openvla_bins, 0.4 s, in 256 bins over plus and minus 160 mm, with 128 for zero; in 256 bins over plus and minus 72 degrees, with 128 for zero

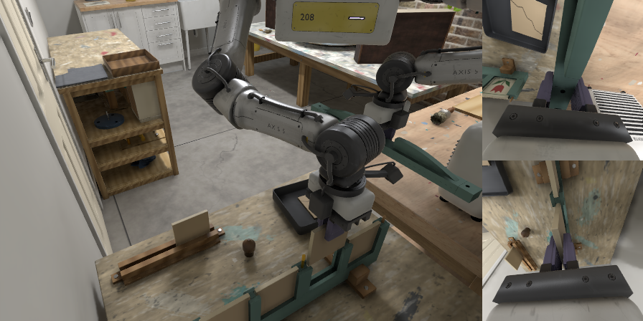R 159 119 536, 3 81 58, 50 50 -71, 7. L 339 -49 756, 3 81 58, 87 -31 39, 32. Base. Camera 1443, -2 -81 -58

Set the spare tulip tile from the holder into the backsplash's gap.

129 149 143 127 128 128 0 128 128 128 128 128 128 1 128 128 128
